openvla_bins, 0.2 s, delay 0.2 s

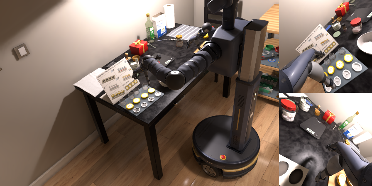R 447 -365 1982, 15 78 61, -73 -33 60, 96, tips 15 -12 123, 21 106 124, 4 106 125, -13 107 122, -28 104 102. L 26 -89 1630, 15 77 61, 61 42 -67, 96, tips 15 12 123, 21 -106 124, 4 -106 125, -13 -107 122, -28 -104 102. Base. Camera 1875, -15 -78 -61

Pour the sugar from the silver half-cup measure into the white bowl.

130 137 136 128 128 128 255 128 128 128 128 128 128 128 128 128 128 128 128 128 128 128 128 128 128 128 128 128 255 128 128 128 128 128 128 128 128 128 128 128 128 128 128 128 128 128 128
